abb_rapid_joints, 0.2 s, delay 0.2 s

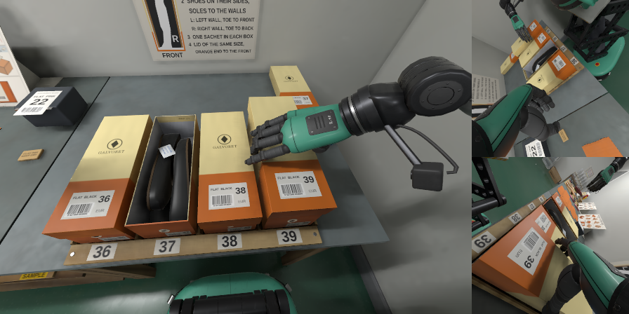R joints 91 82 -75 139 102 -53 -42, 388 -136 112, 30 3 -95, -1 100 3, 96, tips -3 -15 118, 25 130 110, 3 111 120, -15 111 118, -28 118 91. L joints 68 99 -27 99 121 -105 -76, 368 467 262, 12 28 -95, -8 96 27, 30, tips 15 -24 124, 21 -69 125, 4 -69 125, -12 -70 121, -28 -72 109. Torso joints 174. Base. Head -5 41. Camera 175 -7 408, 60 -6 -80, -8 -100 2
T_ROB_R: MoveAbsJ [91.0,81.6,-75.2,138.9,102.0,-52.6,-42.2], vmax, fine, tool0;
T_ROB_R: g_MoveTo 96.0;
T_ROB_R: Set_thumb [-2.7,-14.5,118.1];
T_ROB_R: Set_index [24.6,129.9,110.1];
T_ROB_R: Set_middle [2.9,111.5,119.9];
T_ROB_R: Set_ring [-15.0,111.3,117.5];
T_ROB_R: Set_little [-28.5,117.9,91.2];
T_ROB_L: MoveAbsJ [67.8,99.2,-27.4,99.1,121.1,-104.8,-76.0], vmax, fine, tool0;
T_ROB_L: g_MoveTo 29.8;
T_ROB_L: Set_thumb [14.8,-24.4,124.4];
T_ROB_L: Set_index [21.2,-69.1,125.5];
T_ROB_L: Set_middle [4.4,-69.2,125.2];
T_ROB_L: Set_ring [-12.3,-70.0,121.4];
T_ROB_L: Set_little [-27.9,-72.1,109.1];
Set_torso [173.9];
Set_base [0.0,0.0,0.0];
Set_head [-4.6,40.7];

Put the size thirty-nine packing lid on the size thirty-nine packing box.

T_ROB_R: MoveAbsJ [90.6,79.2,-75.8,137.0,101.4,-55.0,-41.1], vmax, fine, tool0;
T_ROB_R: Set_thumb [-3.9,1.9,122.4];
T_ROB_R: Set_index [24.5,129.9,110.1];
T_ROB_R: Set_middle [3.4,102.3,121.2];
T_ROB_R: Set_ring [-14.8,101.5,120.2];
T_ROB_R: Set_little [-28.5,118.2,90.9];
T_ROB_L: MoveAbsJ [67.8,99.2,-27.4,99.2,121.2,-104.8,-76.1], vmax, fine, tool0;
T_ROB_L: g_MoveTo 30.3;
T_ROB_L: Set_thumb [15.0,-23.7,124.2];
T_ROB_L: Set_index [20.8,-69.3,125.3];
T_ROB_L: Set_middle [4.4,-68.6,125.2];
T_ROB_L: Set_little [-27.9,-72.3,109.1];
Set_base [-0.1,0.0,0.0];
